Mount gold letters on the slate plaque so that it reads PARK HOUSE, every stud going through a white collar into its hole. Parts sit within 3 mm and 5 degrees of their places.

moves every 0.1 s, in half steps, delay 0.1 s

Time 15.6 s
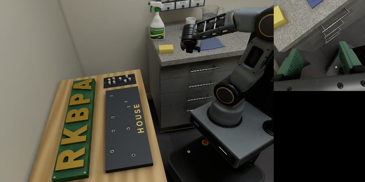C541 R561630485521571567595501469062e600560391

R427488538511466504460
R424488535510464502500
R423488531510464502500
R420490528510464502500
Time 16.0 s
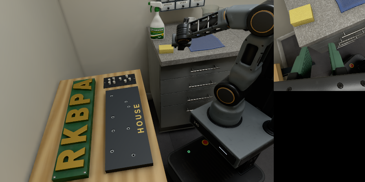C541 R547628491504567574600504491030e597559395

R418490522510464502500
R418492516510464502500
R420494512508464503500
R419496508507464502500
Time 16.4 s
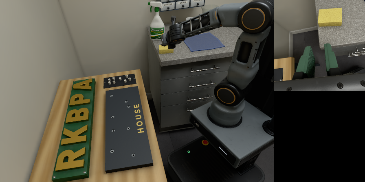C541 R530626496483562577598505518022e592559401

R420498504506464500500
R419500499506462500500
R421502492507462502500
R421502489506464500500
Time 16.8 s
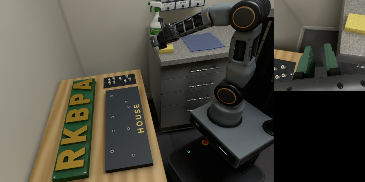C541 R513626496463559572590504543022e587559406

R424502487506464500500
R426506483503464500500
R429508477503464500500
R429508474503462500500
